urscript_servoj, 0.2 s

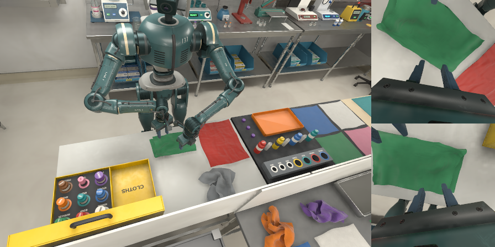R joints 53 35 -83 117 51 -87 57, 352 -89 65, 10 4 -99, 39 -92 0, 42. L joints 72 12 -96 76 81 -78 -92, 451 10 66, -11 -2 -99, -38 92 2, 42. Torso joints 488. Base. Camera 961 -267 961, -57 28 -77, 30 94 13
servoj([0.9191, 0.6050, -1.4529, 2.0351, 0.8884, -1.5171, 0.9986]) # right
rq_move(157) # right
servoj([1.2577, 0.2118, -1.6751, 1.3322, 1.4189, -1.3598, -1.6073]) # left
rq_move(157) # left
set_torso([0.488])
set_base([0.000, 0.000, 0.0000])

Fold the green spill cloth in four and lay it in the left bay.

servoj([0.8840, 0.5349, -1.4767, 2.0350, 0.8079, -1.5585, 1.2104]) # right
servoj([1.2414, 0.1592, -1.6927, 1.2965, 1.4135, -1.3582, -1.7421]) # left
